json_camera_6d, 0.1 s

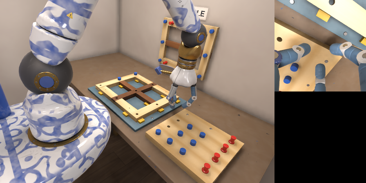R 152 43 638, -7 85 51, 76 -29 59, 36, tips 0 -26 147, 22 13 146, -22 13 147. Base. Camera 1276, 6 -86 -51
{"arm": {"position": [0.152, 0.043, 0.638], "rotation": [-0.650, -0.432, 0.625, 0.756, -0.287, 0.588], "gripper": 0.036, "thumb": [0.000, -0.026, 0.147], "index": [0.022, 0.013, 0.146], "middle": [-0.022, 0.013, 0.147]}, "base": [0.000, 0.000, 0.000]}

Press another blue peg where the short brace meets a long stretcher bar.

{"arm": {"position": [0.177, 0.072, 0.596], "rotation": [-0.650, -0.427, 0.629, 0.757, -0.285, 0.588], "gripper": 0.036, "thumb": [0.000, -0.026, 0.147], "index": [0.022, 0.013, 0.146], "middle": [-0.022, 0.013, 0.147]}, "base": [0.000, 0.000, 0.000]}
